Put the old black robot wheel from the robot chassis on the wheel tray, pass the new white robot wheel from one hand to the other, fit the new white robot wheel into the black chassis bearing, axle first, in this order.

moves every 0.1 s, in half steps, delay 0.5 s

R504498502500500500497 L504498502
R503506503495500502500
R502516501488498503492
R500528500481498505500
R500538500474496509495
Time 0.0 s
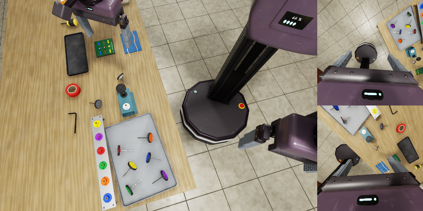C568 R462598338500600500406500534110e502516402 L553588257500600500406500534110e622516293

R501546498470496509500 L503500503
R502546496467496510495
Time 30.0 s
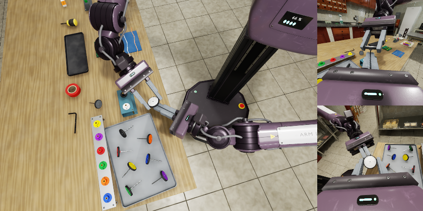C568 R494630301560551439423515438039e485571414 L494634302414510549549500587002e628600275

L522496490
R494502508503502503500 L540492487
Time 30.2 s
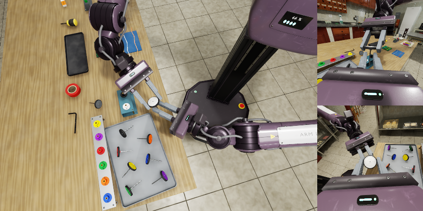C568 R494630301560551438423516438039e485571414 L494634302414510549550500587022e628600275

R476508520505506509500 L559488490
R459516535508510512500 L564484504e553484477
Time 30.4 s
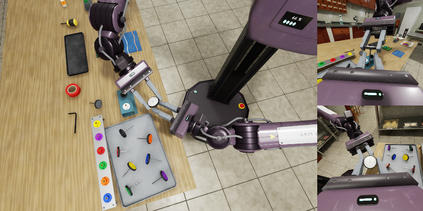C568 R494630301560551438423516438039e485571414 L494634302414510549550500587022e628600275

R443522545511514516500e512504518 L560482524e547484481
R434526552512514518500 L547486531e540492489
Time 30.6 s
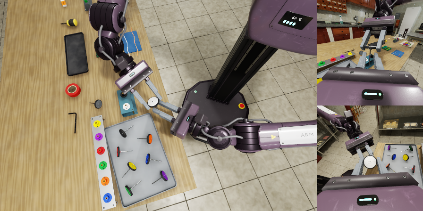C568 R494630302560551438423516438039e485571414 L495634302414510549550500587022e629600275

R433526554514514519500 L533490525500502500500e524498495
R434528552515514520500 L520492515e514498497
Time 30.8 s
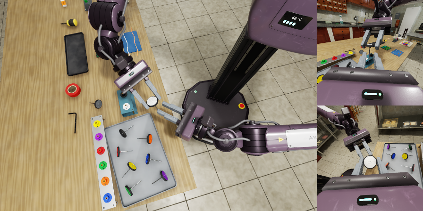C568 R493630303558553439422515439039e485571414 L500633300413510549549500587022e633599273

R432526551514516519500 L510496507e504500500
R437526551513516516500
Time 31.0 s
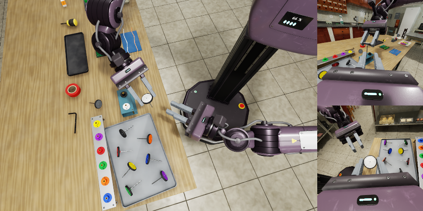C568 R489632305554557438420514442039e486570416 L506632300413510549549500587022e639598270

R441528546513514516500
R459530535510508513500
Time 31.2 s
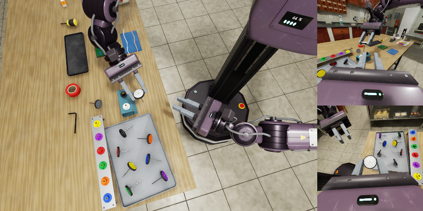C568 R481635311547563438416510447039e488571419 L511631304413510549549500587022e645597269

R482528516504504506500
R498522506501502503500
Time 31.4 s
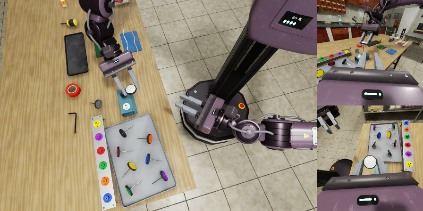C568 R472639319536571440411506454039e489570421 L513630306414510550550500587022e646596268

R502510501
hold
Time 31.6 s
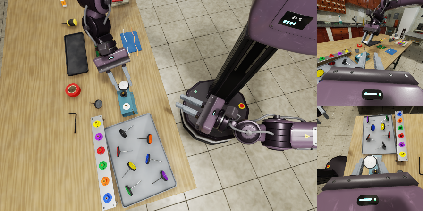C568 R466641323530574440409504458039e491569423 L513630306414510550550500587022e647596268

hold
hold
